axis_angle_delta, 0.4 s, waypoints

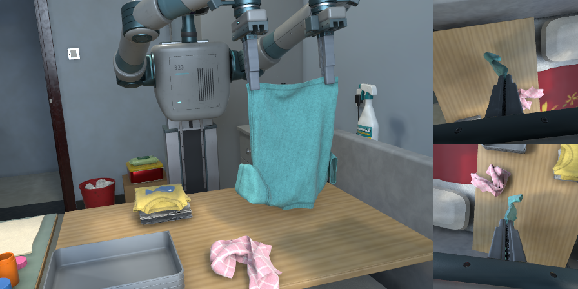R 735 48 391, 14 1 -99, -99 -5 -14, 3. L 725 250 391, 14 1 -99, 99 5 14, 3. Base. Camera 1679 -246 478, -95 20 -23, 21 98 -5

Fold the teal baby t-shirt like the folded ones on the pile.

right position: 3.2 0.5 -1.5; rotation: 0.02 -1.00 -0.06 7.2; gripper: 0.3
left position: 3.1 0.9 -1.6; rotation: 0.00 -1.00 0.00 7.4; gripper: 0.2
base: 0.0 0.0 0.0
